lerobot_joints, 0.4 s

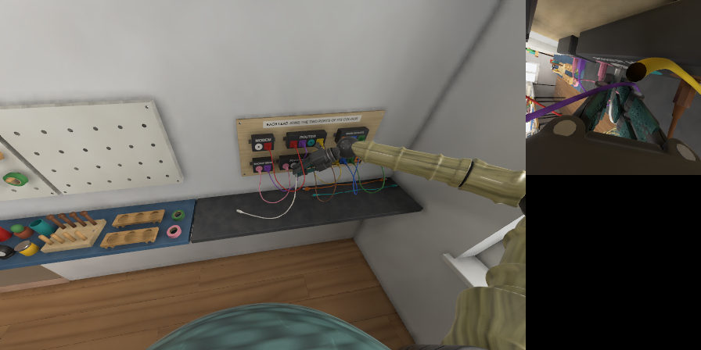R joints 96 68 76 107 -51 -42 24, 743 -252 923, 25 74 -62, 1 -64 -77, 12. Torso joints 577. Base. Camera 134 -11 1435, 76 -10 -65, -13 -99 0
{"j1.pos": 96.4, "j2.pos": 68.4, "j3.pos": 75.6, "j4.pos": 107.5, "j5.pos": -50.6, "j6.pos": -41.9, "j7.pos": 24.1, "grip.pos": 10, "t1.pos": 577.2, "forward.pos": 0.0, "left.pos": 0.0, "turn_left.pos": 0.0}

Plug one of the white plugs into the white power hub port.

{"j1.pos": 96.6, "j2.pos": 68.0, "j3.pos": 75.6, "j4.pos": 106.4, "j5.pos": -50.6, "j6.pos": -41.6, "j7.pos": 24.2, "grip.pos": 0, "t1.pos": 577.1, "forward.pos": 0.0, "left.pos": 0.0, "turn_left.pos": 0.0}
